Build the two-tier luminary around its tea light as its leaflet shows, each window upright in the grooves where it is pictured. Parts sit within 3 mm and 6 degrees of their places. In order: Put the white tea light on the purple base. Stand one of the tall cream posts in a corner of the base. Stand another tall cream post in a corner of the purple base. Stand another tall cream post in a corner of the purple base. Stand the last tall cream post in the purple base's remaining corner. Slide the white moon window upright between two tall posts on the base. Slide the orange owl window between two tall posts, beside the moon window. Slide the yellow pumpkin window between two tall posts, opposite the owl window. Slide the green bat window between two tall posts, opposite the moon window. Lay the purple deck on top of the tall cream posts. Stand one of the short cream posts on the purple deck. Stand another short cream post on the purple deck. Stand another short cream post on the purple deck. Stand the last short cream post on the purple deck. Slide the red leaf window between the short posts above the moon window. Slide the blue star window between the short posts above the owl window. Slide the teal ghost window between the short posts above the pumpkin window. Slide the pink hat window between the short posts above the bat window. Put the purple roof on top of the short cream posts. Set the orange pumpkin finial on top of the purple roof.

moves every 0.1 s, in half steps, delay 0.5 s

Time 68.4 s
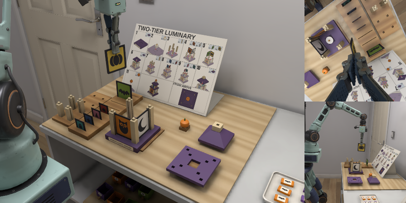C531 R464585481500600500436500577001e422492407

R523478478500462500500
R523482478499462499500
R522486479499464499500
R519490485500464500500
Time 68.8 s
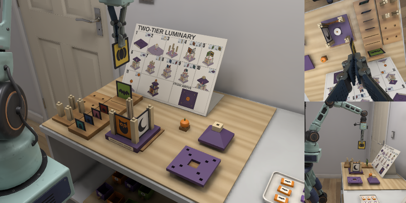C531 R470578476500600500417500555001e425489402

R517496483500462500500
R517500483500462500500
R516504485500464500500e501498499
R513510488500462500500
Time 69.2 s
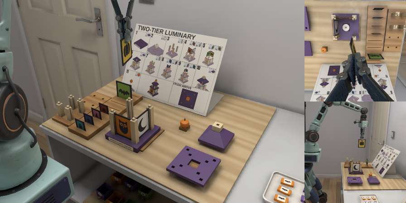C531 R476572470500600500403500526001e428487398

R510514490499462499500
R510518490499462499500
R509524492500462500500
R507530493500464500500
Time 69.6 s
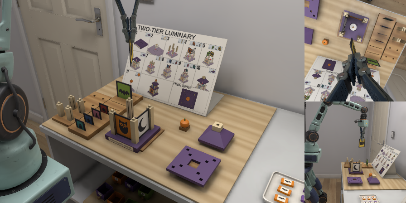C531 R479571467500600500400500502001e429486396

R506532494500464500500
R504536496500462500500
R503540497500462500500
R501546499500464500500
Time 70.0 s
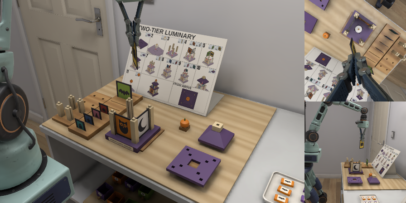C531 R482575464501600500405500470001e430486396

R500550500500462500500
R500548500500464500500
R500546500501468499500
R500540500501476499500
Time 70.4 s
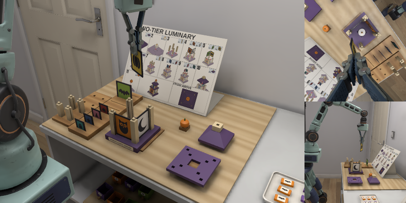C531 R483582463500600500417500444001e432487397

R500532500501488501500
R500518500501496501500
R500506500
hold
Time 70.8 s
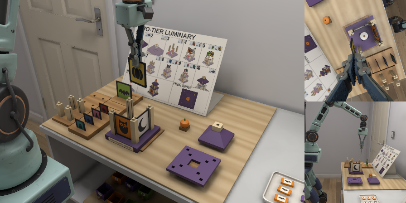C531 R483592463500600499433500426001e434488399

hold
R502514496
R503528492
R502534493
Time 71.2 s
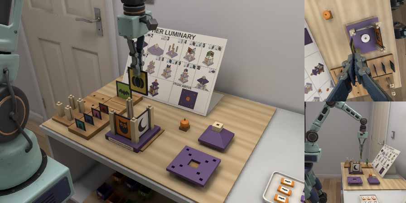C531 R484599463500600500442500418001e435489400

R502528496
R500524497
R499520499
R500516500
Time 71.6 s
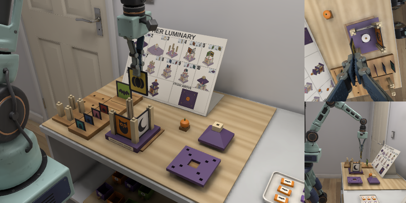C531 R484601462500600500442500418001e436490401

R500514500
R500508500
hold
R500500500
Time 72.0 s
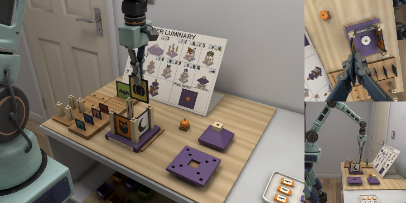C531 R484607461500600500442500418001e437491403

hold
R500504500
R500520500
R500538500
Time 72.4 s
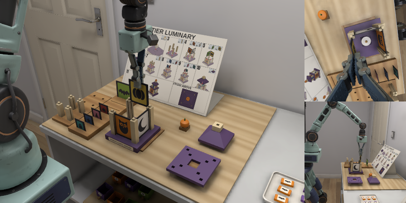C531 R484609461500600500442500418001e437491404

R500554500
R500562500e509522533
R500564500
R500558500
R500542500
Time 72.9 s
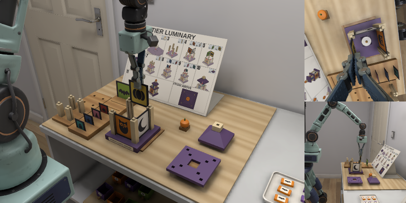C531 R484611461500600500442500418001e438492404

R500526500
R499512499
hold
hold
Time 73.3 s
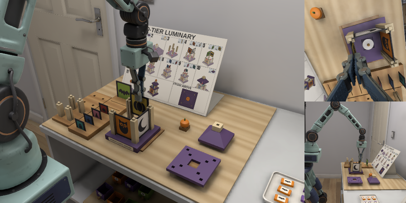C531 R484625461500600500442500418001e441498412

R500500500500500500511
hold
hold
hold
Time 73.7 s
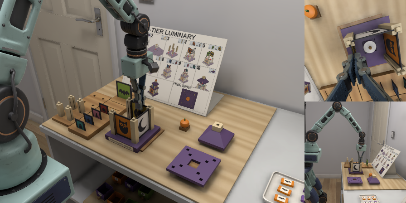C531 R484631461500600500442500418001e442499414

R500496500
R501480501
R500460503
R497442508
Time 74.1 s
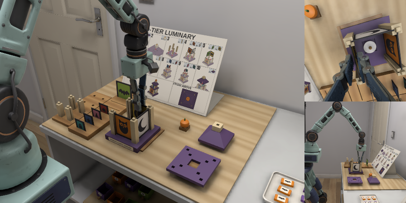C531 R484631461500600500442501418017e442499414

R493436518
R479456550
R466484586
R459504602497498500500
